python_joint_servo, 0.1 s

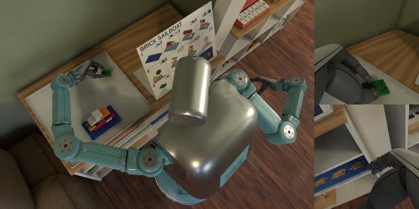R joints -53 -2 83 113 120 -93 -5, 78 -422 738, 26 79 -55, 76 -52 -40, 96, tips 15 -12 123, 21 106 124, 4 106 125. L joints 107 42 -88 76 139 -54 -4, 631 99 826, -46 -61 -64, -80 60 0, 7, tips 16 -30 124, 16 -60 125, 6 -44 64. Torso joints 78. Base. Camera 99 328 1823, 22 -29 -93, -69 -72 6
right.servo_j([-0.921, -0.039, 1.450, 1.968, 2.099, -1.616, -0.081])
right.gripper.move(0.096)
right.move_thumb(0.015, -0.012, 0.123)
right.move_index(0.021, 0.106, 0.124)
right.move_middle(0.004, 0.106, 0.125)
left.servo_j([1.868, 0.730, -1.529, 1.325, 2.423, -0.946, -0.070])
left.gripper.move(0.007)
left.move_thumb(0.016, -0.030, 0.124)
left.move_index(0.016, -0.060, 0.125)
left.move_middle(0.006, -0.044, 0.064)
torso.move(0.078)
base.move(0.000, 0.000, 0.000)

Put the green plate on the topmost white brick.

right.servo_j([-0.919, -0.038, 1.447, 1.967, 2.095, -1.615, -0.081])
left.servo_j([1.961, 0.923, -1.585, 1.591, 2.376, -0.815, 0.123])
left.gripper.move(0.000)
left.move_thumb(0.016, -0.033, 0.124)
left.move_index(0.016, -0.055, 0.124)
left.move_middle(0.006, -0.045, 0.064)
torso.move(0.079)
